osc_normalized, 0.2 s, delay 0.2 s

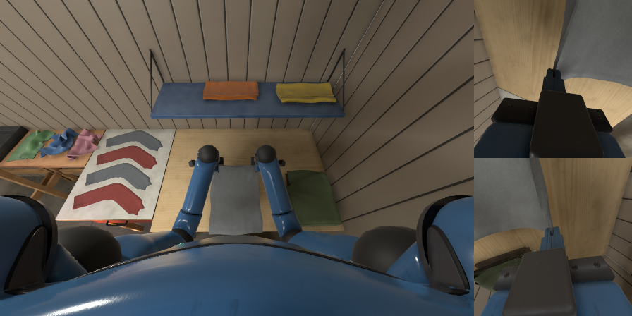R 499 -108 152, 33 0 -94, 94 0 33, 4. L 498 107 151, 33 0 -94, -94 0 -33, 3. Base. Head 0 58. Camera 99 0 858, 53 0 -85, 0 -100 0

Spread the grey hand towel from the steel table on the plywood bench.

[0.118, 0.001, -0.107, 0.001, 0.078, 0.000, 0.97, 0.116, 0.000, -0.106, 0.001, 0.065, -0.001, 0.98, 0.000, 0.000, 0.000, 0.000, 0.000]
